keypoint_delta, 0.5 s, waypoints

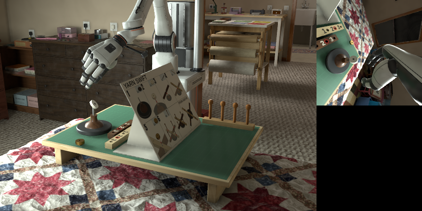R -282 376 1521, -57 80 18, -34 -3 -94, 62, tips 21 25 176, 33 108 178, 9 108 178, -14 57 94, -30 55 84. Base. Camera 1348, 0 30 95, 100 0 0

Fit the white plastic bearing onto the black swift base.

R561555470451475484489483466t500500500i500500500m500500500r500500500l500500500
